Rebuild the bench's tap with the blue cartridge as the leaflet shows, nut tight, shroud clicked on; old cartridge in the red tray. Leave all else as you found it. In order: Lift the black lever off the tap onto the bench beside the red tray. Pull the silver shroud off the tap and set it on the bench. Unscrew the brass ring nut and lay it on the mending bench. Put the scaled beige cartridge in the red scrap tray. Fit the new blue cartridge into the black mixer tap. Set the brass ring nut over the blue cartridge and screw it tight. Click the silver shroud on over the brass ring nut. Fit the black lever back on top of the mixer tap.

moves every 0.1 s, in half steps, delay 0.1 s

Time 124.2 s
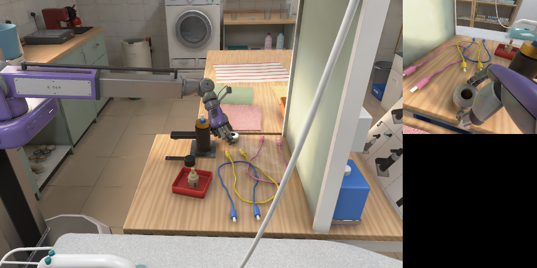C530 R525663517552585493486500401061t515509622i524585623m507586623r491531578l482532570e475618544

Rt500502500i500494500m500495500
Rt500498500i500499500m500495500
Rm500495500
Rt500505500i499498500m500499500
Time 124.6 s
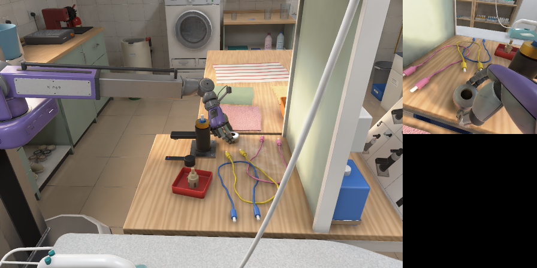C530 R525663517552585493486500401056t515510622i524581623m507581623r491531578l482532570e475618544

Rt501514499i499494500m500497499r500499496l501500498
Rt501521497i499490499m499494498l501499496
R498492498t502529494i499485499m499486497r500499496l502499496
R498482498t503536490i498479497m499481495r500499496l502499496
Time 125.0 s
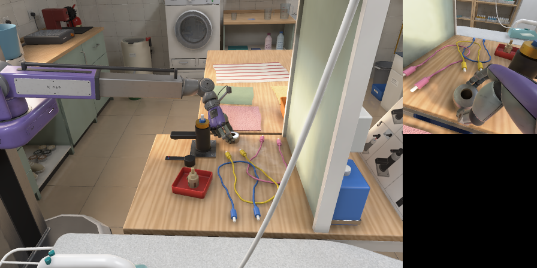C530 R525663517552585493486500401054t515512622i524581623m507580623r491531576l482532568e475618544

R498466498t503536489i498479497r500499496l501500496
R498450500t503538488i498477496m500479494r500499496l501499496
R498430500r500499496l501499496
R498410498r500499496l501500496
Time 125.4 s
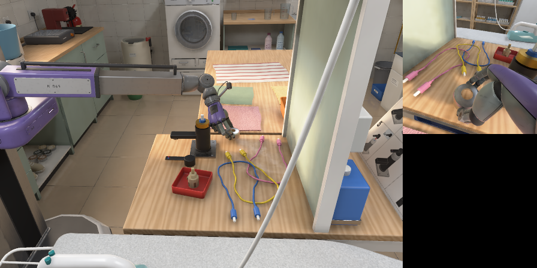C530 R525656517552585493486500401052t515513622i524580623m506580623r492529572l483531562e475613544

R493402495
R483404489500496500500t503539487i498478497r500499496
R469414479500490500500r500500496l500500498
R452428468500484498500
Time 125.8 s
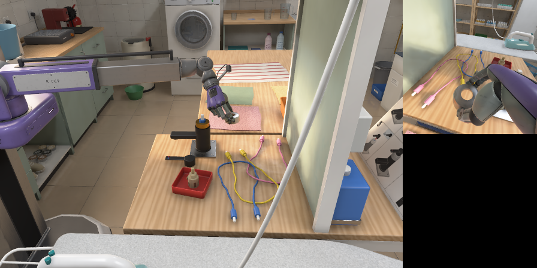C530 R524637517552585494487500401052t515513623i524579623m506579623r492528568l484531558e473596543

R436442457500478498500
R421452449500474500500r500500497
R415456446498474500500
R419462447500474500500
